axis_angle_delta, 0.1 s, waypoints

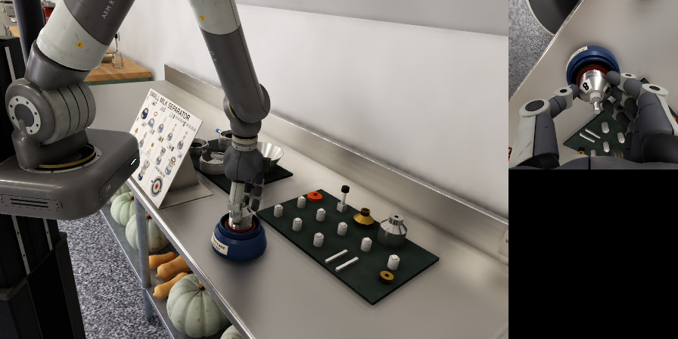R 412 162 119, 0 4 -100, 14 99 4, 56, tips 0 -37 176, 30 30 178, 0 42 179, -30 30 177. Base. Camera 489 -637 620, -6 90 -44, 99 9 6

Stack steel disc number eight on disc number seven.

position: 0.0 0.0 0.3; rotation: -0.99 -0.14 0.00 0.9; gripper: 6.2; thumb: 0.0 -0.4 0.0; index: 0.0 0.5 0.0; middle: 0.0 0.3 0.0; ring: 0.0 0.5 0.0
base: 0.0 0.0 0.0
